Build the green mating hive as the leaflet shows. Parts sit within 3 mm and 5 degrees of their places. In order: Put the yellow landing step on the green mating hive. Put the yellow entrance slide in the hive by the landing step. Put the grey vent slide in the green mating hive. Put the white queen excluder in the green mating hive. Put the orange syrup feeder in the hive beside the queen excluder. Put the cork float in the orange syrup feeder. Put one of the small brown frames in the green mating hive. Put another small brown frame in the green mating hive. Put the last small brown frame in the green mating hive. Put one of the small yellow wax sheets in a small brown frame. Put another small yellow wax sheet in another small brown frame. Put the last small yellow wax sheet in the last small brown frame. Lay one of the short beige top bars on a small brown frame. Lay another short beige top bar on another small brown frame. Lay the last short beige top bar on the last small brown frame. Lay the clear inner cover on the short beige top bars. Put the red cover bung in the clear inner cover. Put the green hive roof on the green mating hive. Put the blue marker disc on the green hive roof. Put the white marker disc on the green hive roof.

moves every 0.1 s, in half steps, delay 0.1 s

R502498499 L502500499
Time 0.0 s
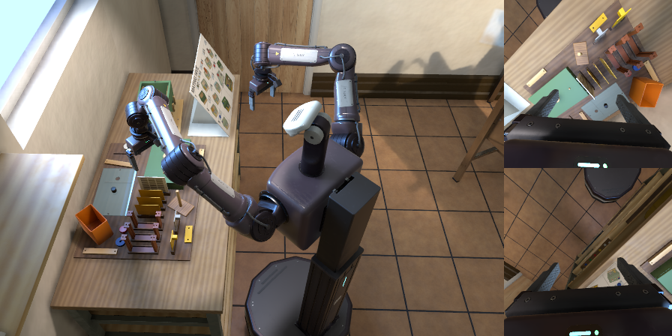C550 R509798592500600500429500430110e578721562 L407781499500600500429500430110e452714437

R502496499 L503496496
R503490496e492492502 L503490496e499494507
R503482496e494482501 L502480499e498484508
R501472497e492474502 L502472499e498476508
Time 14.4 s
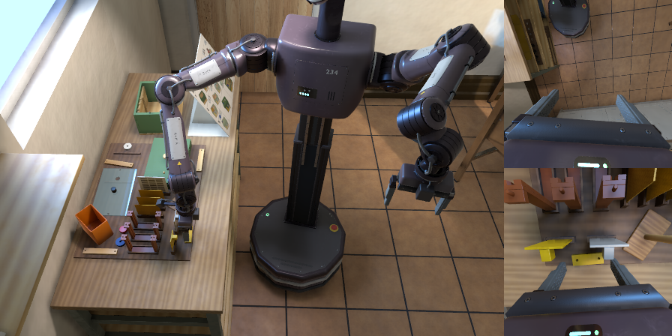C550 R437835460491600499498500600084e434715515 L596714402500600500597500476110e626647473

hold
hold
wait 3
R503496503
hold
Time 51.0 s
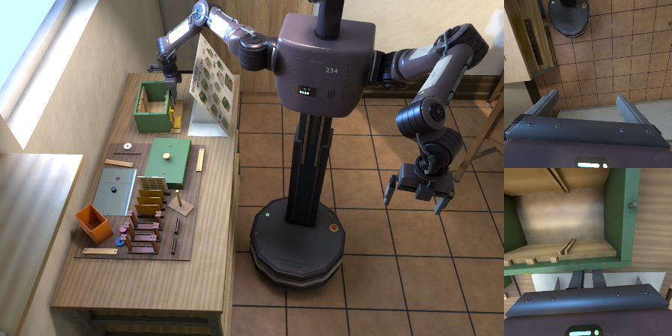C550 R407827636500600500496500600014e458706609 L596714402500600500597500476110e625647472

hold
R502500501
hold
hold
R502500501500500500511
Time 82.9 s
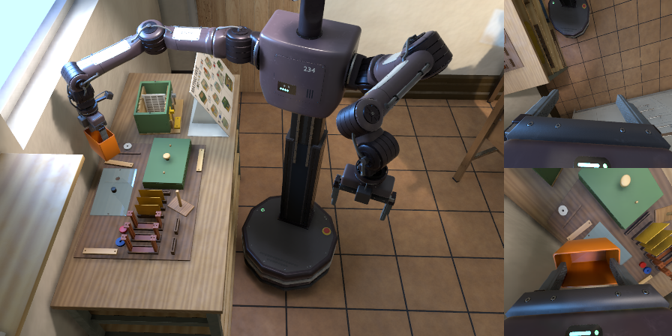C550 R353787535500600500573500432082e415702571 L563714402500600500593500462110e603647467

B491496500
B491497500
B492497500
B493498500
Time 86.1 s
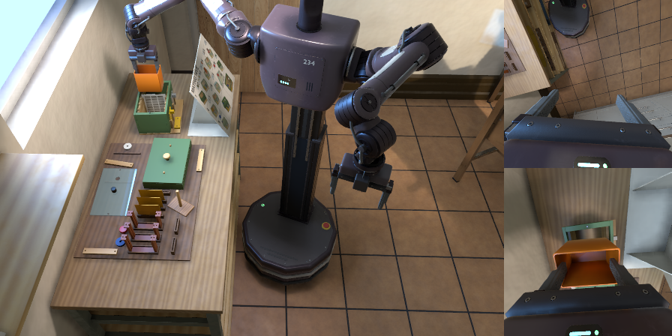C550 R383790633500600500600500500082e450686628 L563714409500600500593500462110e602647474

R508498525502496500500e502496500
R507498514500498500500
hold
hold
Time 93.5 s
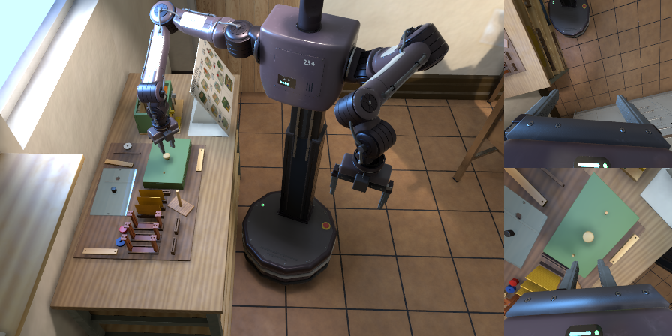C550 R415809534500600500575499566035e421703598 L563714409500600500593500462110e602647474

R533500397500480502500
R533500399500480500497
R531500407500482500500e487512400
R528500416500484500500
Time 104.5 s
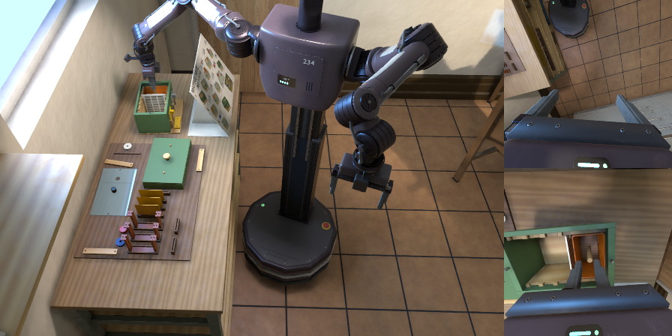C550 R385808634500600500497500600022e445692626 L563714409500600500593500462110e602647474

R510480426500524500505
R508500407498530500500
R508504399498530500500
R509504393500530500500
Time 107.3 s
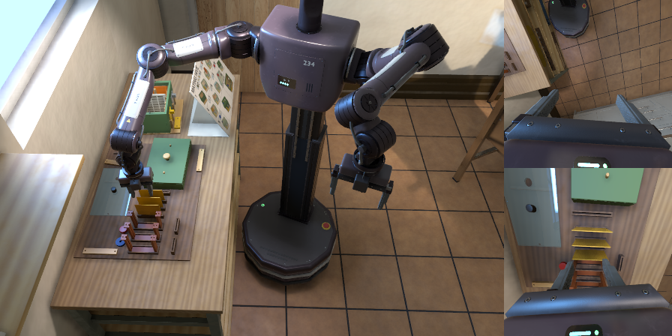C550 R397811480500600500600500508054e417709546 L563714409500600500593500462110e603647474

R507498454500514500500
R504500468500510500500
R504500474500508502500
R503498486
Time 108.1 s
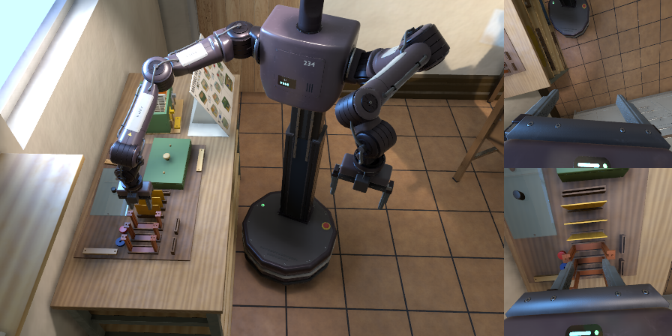C550 R398812469500600500600500497054e423712533 L563714409500600500593500462110e603647474

hold
R504520501
R504542499
R506548501500498500500
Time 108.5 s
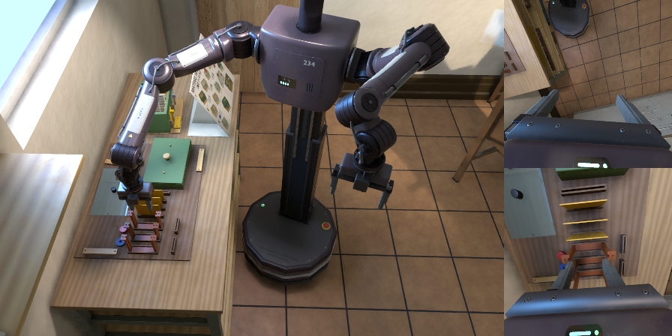C550 R398816468500600500600500497054e424715531 L564714409500600500593500462110e603647474

R504542501
R503538503
R503532505500500500516
R503518505
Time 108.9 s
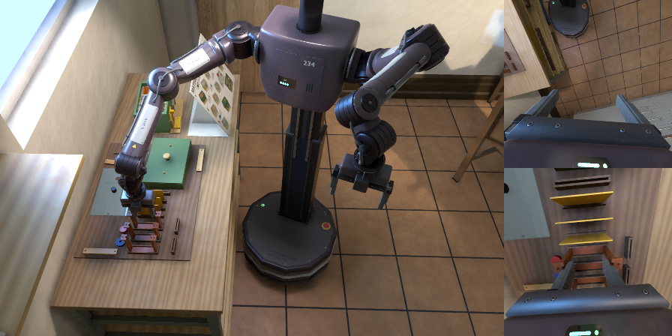C550 R398825468500600500600500497054e427720528 L563714409500600500593500462110e603647474

R503504503
hold
hold
hold
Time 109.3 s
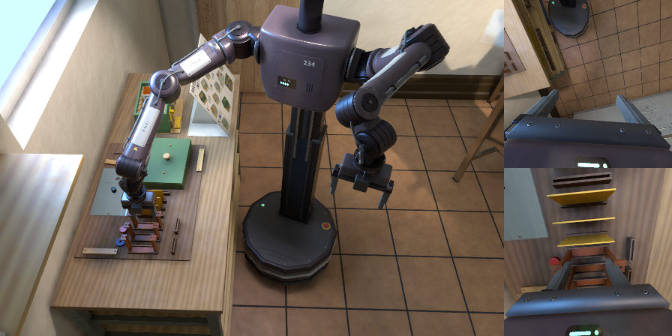C550 R399826468500600500600500497066e428720527 L563714409500600500593500462110e603647474

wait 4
R505496505
hold
hold
hold
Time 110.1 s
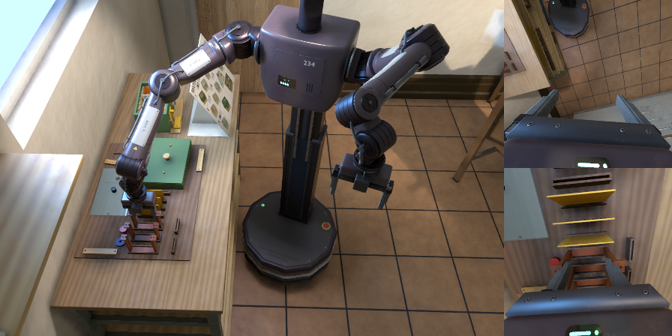C550 R399826468500600500600500497066e428720528 L563714409500600500593500462110e603647474

R503474505e499482498
R503452505
R503432505
R505420505
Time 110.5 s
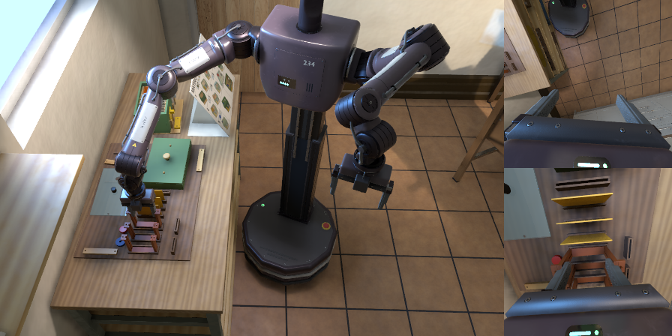C550 R399820469500600500600500497066e424714531 L563714409500600500593500462110e603647474

R503404503
R502402509
R500420541
R496448577
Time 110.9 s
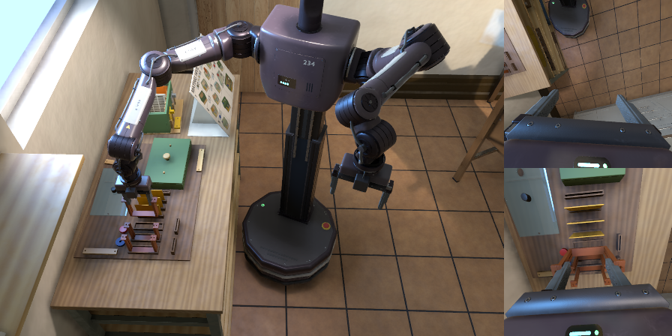C550 R399802469500600500600500497066e421707536 L563714409500600500593500462110e603647474

R492474601e472482590
R493488607500498500500e482486592
R494494610
R493494607500498498500
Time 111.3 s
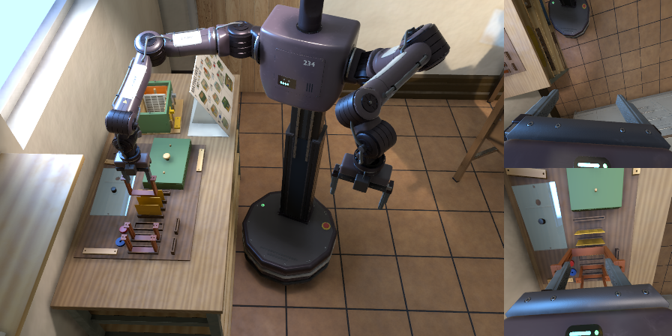C550 R397795489499600500600501498066e415702557 L563714409500600500593500462110e603647474

R493492607
R493492605500498500500
R493492605
R494494608500498500500
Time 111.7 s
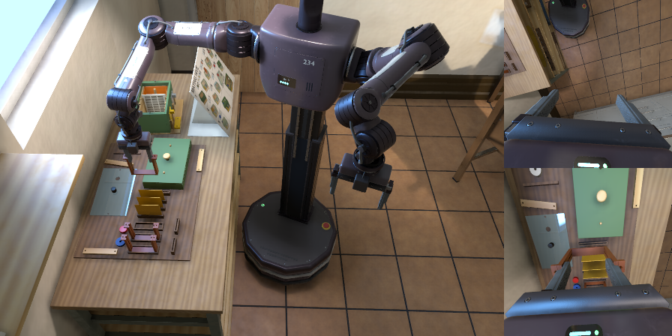C550 R394794512500600500600500499066e416703580 L563714409500600500593500462110e603647474

R494494610
R492492609e535510578
R493494607502498500500
R495494606e539494569
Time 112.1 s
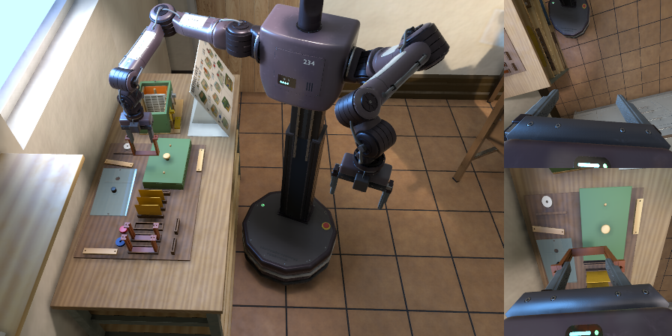C550 R392793539500600499600500500066e425705605 L563714409500600500593500462110e603647474

R494494608500498500500e541472561 Le493502496
R493494607e543460554 L504500501
R493492607e541448543
R493490607500498500500e541448537
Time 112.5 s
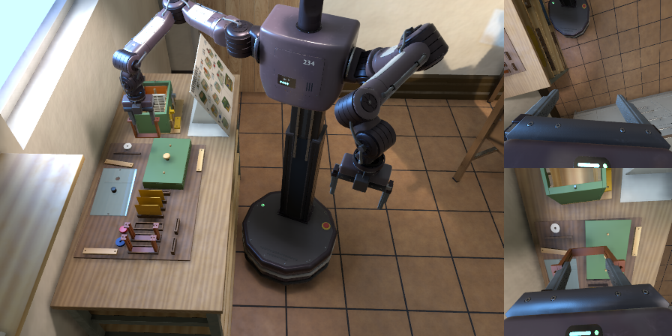C550 R390792559500600500600500502066e433700615 L563714409500600500593500462110e602647474

R493492607e538466532
R491494605e536480529
R492494599500498500500e533484525
R495494589e528486519
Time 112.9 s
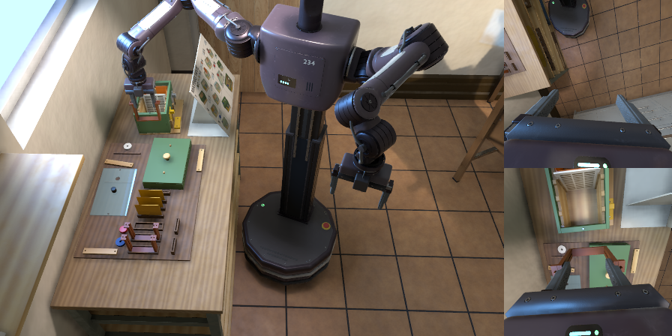C550 R388791585500600500600500503066e444690625 L563714409500600500593500462110e602647474

R497496571
R499498555
R499500537
R501500523
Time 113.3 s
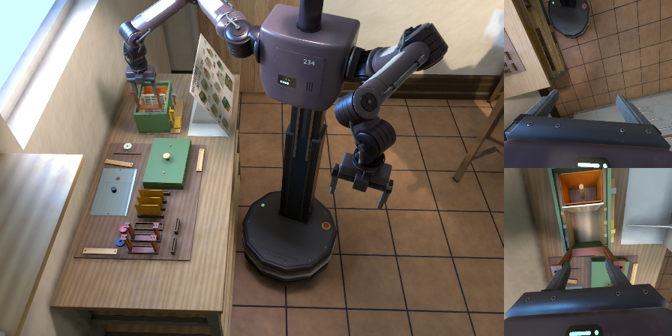C550 R386790600500600500600500504066e448688627 L563714409500600500593500462110e602647474

hold
hold
R504498501
hold
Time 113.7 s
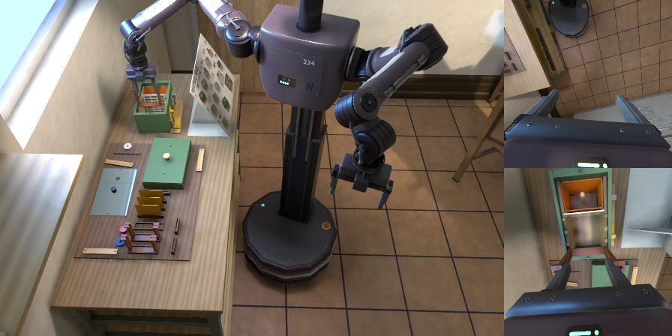C550 R386790601500600500600500504066e448688627 L563714409500600500593500462110e602647474

hold
hold
R502498499
hold
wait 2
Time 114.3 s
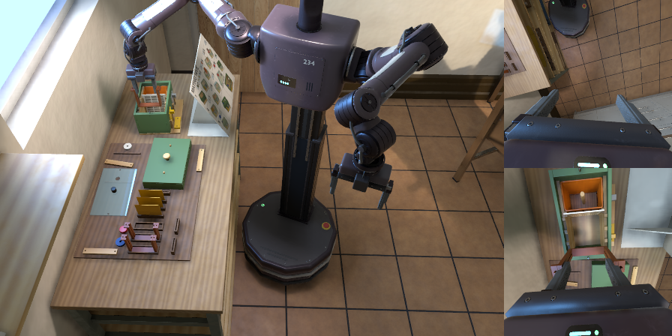C550 R386790601500600500600500504066e448688627 L563714409500600500593500462110e602647474

R502522500
R502548500
R500568500
R502580500e473532485
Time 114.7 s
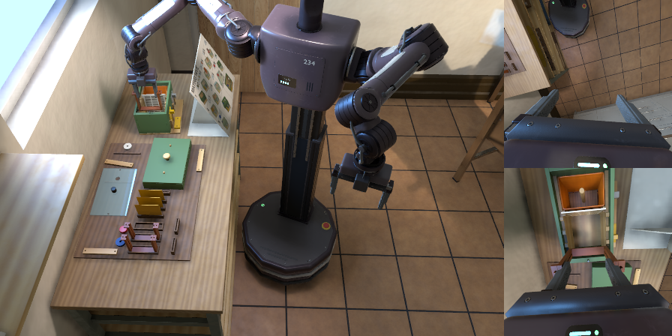C550 R386800601500600500600500504066e444691625 L563714409500600500593500462110e602647474

R502580500500498502500e473534483
R502572500e474526481
R503552503e479522485
R504532501
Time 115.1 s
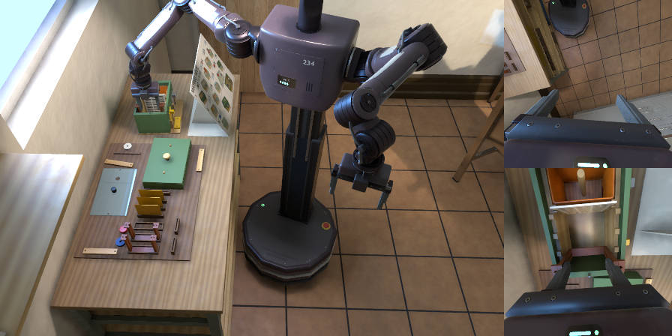C550 R386815601500600500600500505066e440696623 L563714409500600500593500462110e602648474

R506524501
R504520501
R501518502
R502518500
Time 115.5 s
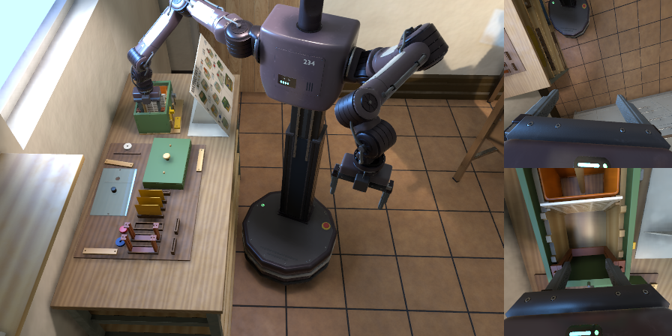C550 R386821601500600500600500505066e437699620 L563714409500600500593500462110e602647474

R502510500
hold
hold
hold
R504498501500500500490
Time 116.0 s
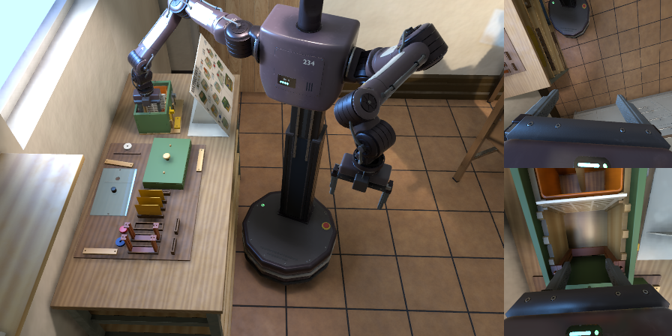C550 R386823601500600500600500505066e436700619 L563714409500600500593500462110e602647474

hold
hold
hold
hold
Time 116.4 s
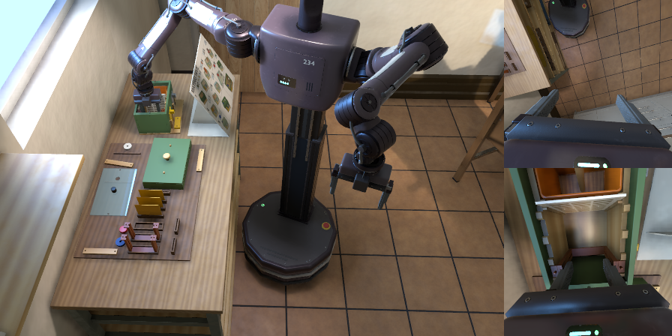C550 R386823601500600500600500505056e436700619 L563714409500600500593500462110e602647474

hold
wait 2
R502480500
R502462500
R503452503
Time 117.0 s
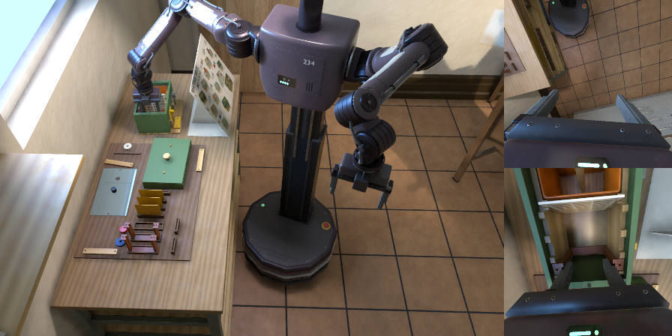C550 R386819601500600500600500505056e438698621 L563714409500600500593500462110e602647474

R503448503
R504452501
R502462500
R502474500
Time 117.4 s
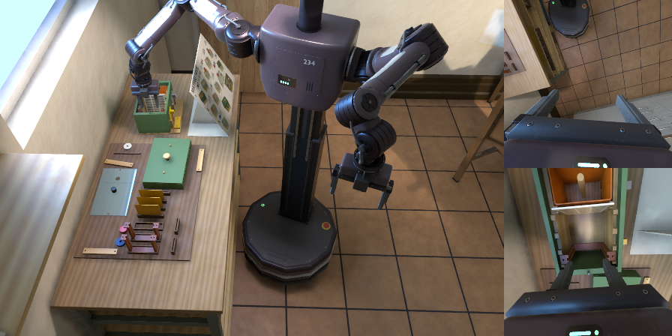C550 R386809601500600500600500505056e442694624 L564714409500600500593500462110e602647474

R502482500
hold
hold
hold
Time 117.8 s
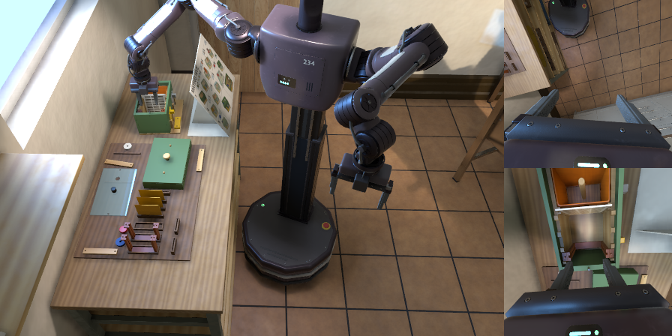C550 R386807601500600500600500505056e442693624 L563714409500600500593500462110e602647474

B503501504
B513503516
B525506532
B534509544
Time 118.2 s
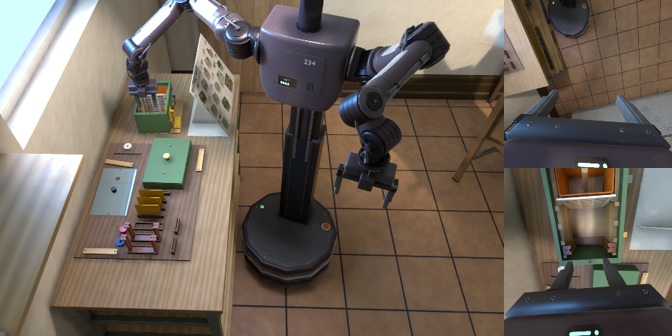C550 R384807590500600499600500509056e439693614 L570713407500600499594500467110e605647471

B537510547
B534509542
B524506530
B510503514
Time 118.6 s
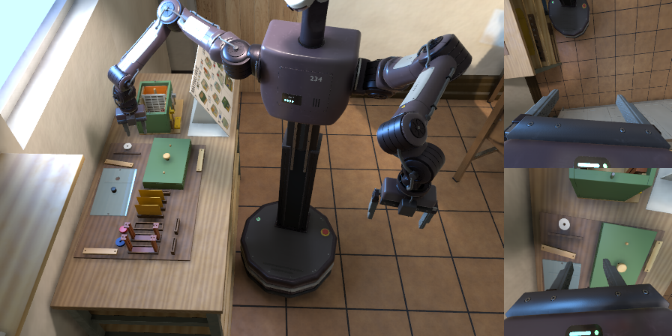C550 R380807552500600500598500521056e432693590 L587715391500600501598500478110e613648465

hold
hold
R499500508
hold
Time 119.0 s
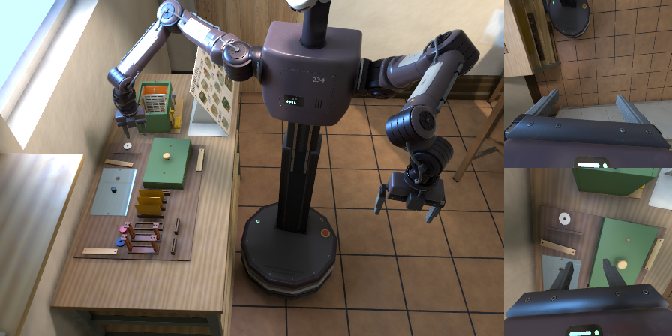C550 R380807554500600499598500522056e432693585 L589712397500600499598500479110e617647466

hold
hold
hold
hold
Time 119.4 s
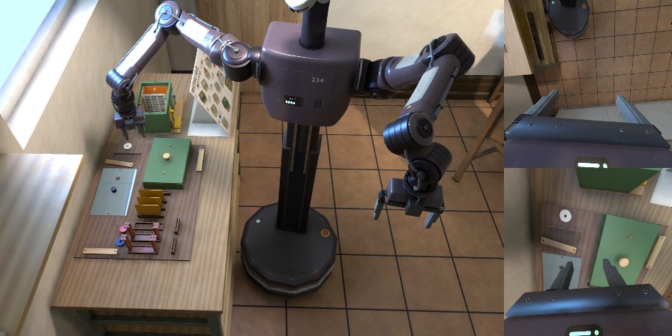C550 R380807550500600500597500522056e431693584 L588715392500600501598500479110e615648464

hold
R505496483 L502496510
R510494448500502500500
R517496418500506500500
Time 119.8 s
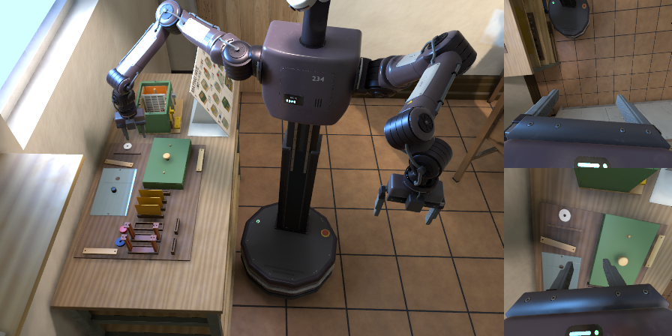C550 R381807547500600499598500521056e430694583 L588713395500600500598500479110e615647465

R521500402500508500500
R524502395500508500500
R524504397500508500500e465526450
R524504397500508500500e465528445
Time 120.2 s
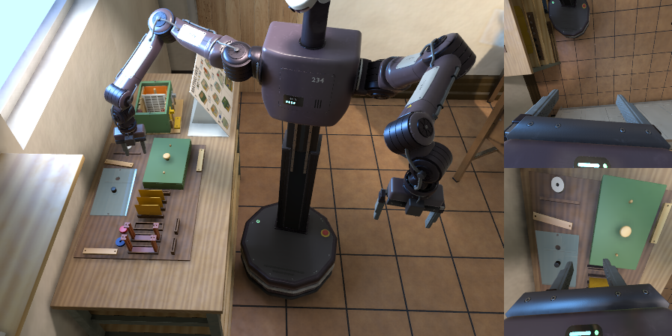C550 R385807527500600500599500516056e426696577 L588714393500600500598500479110e615648464

R524504397500510500500
R522504396500510500500
R523506392500508500500
R523506392500508500500
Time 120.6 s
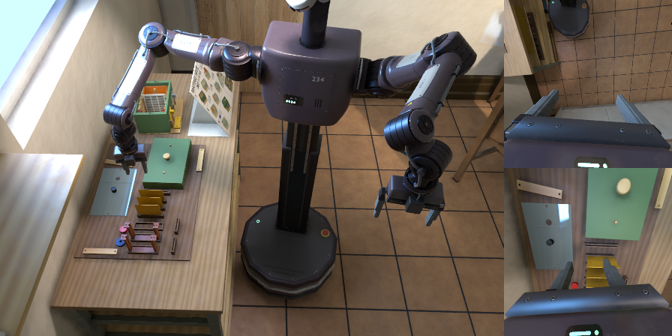C550 R389809504500600500600500509056e418701564 L588714394500600500598500479110e616647465

R522504394499508502500
R524502397497508501500
R524502397498508499500
R522504405500508500500
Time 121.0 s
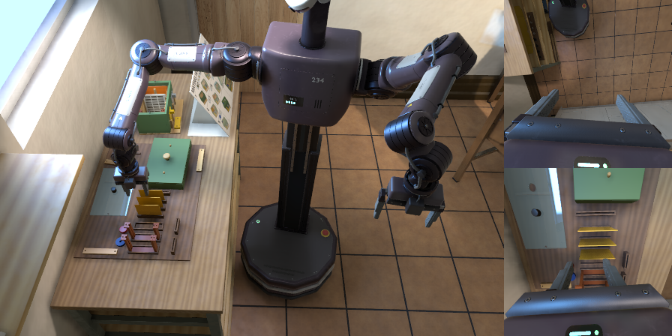C550 R394810480500600499600500503056e414705546 L588714394500600500598500479110e616647465

R521504413500506500500
R516502428500504500500
R513500447499504502500e507504444
R509500465 L503500503
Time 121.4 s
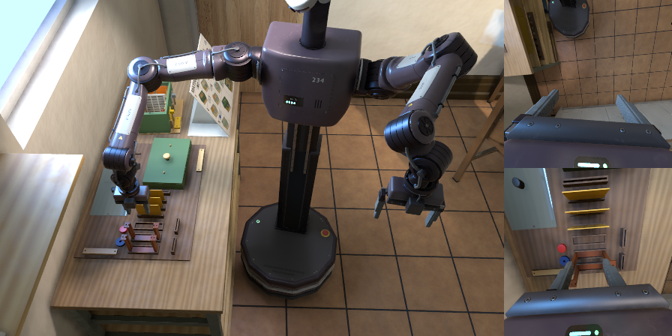C550 R397811462500600500600500498056e414709528 L588714393500600500598500479110e616647465

R507498479500502500500
R505498493500502500500
hold
hold
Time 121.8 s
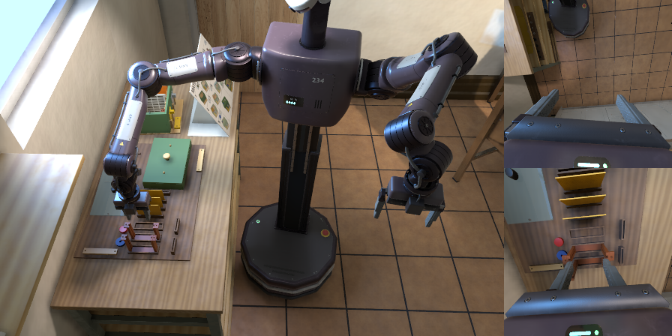C550 R398811457500600500600500497056e415709523 L588714394500600500598500479110e616647465

R501512498
R501528492500498500500
R502538495
R503538499
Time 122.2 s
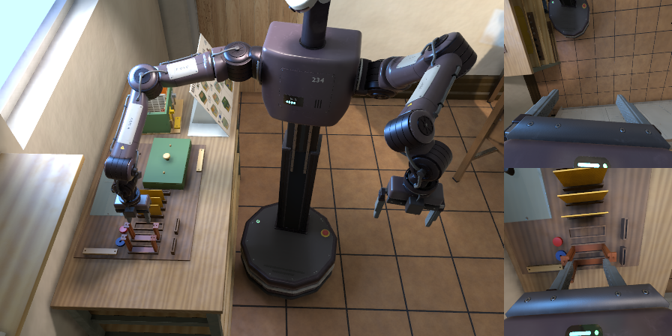C550 R398816456500600500600500498056e415710520 L588714394500600500598500479110e616647465

R503534503
R503528503
R503526503
R504524502500500500513
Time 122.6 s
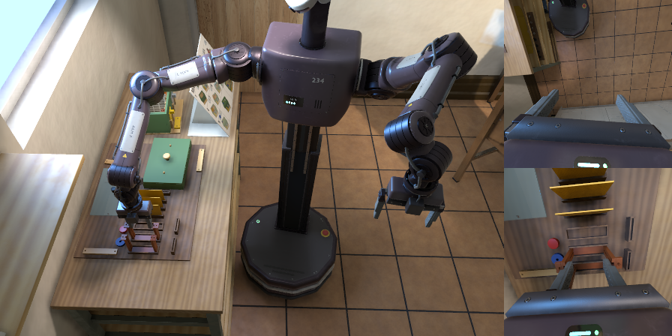C550 R398823456500600500600500498056e416713517 L588714394500600500598500479110e616647465

R502512501
hold
hold
R503498503
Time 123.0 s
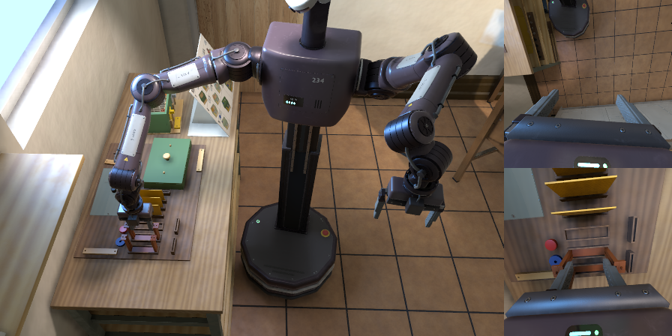C550 R398826456500600500600500497057e417715516 L588714393500600500598500479110e616647465

hold
hold
hold
R502474501
